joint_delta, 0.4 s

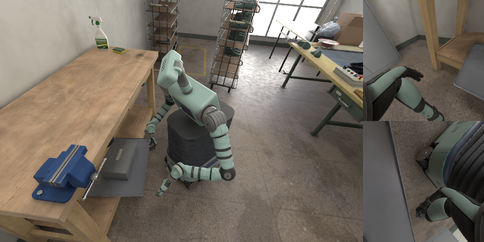R joints 0 21 -10 95 -138 54 -17, 354 -207 304, 78 30 -54, -61 51 -60, 0, tips 13 36 105, 18 43 106, 4 43 105. L joints 28 47 -40 113 17 -65 121, 496 182 415, 11 -44 -89, -88 -47 12, 81, tips 13 11 103, 18 -90 104, 4 -90 105. Torso joints 19. Camera 770 634 1490, -50 -55 -67, -78 62 7

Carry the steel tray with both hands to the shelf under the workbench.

R593425475371554464479500t500506498i499496499m500501499 L500500500500499500500500t499500500i500500500m500500500
